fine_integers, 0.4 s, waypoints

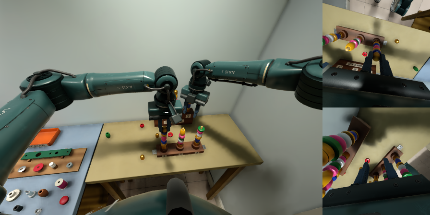R 548 -83 932, -9 5 -99, -49 -87 0, 40. L 423 29 954, 0 0 -100, -21 98 0, 20. Base. Camera 113 9 1329, 75 8 -65, 11 -99 0
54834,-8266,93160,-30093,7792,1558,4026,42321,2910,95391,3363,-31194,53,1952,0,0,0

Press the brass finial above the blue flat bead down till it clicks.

54834,-8265,93255,-30093,7792,1557,4026,42329,2915,95546,3367,-31196,55,3,11,7,4
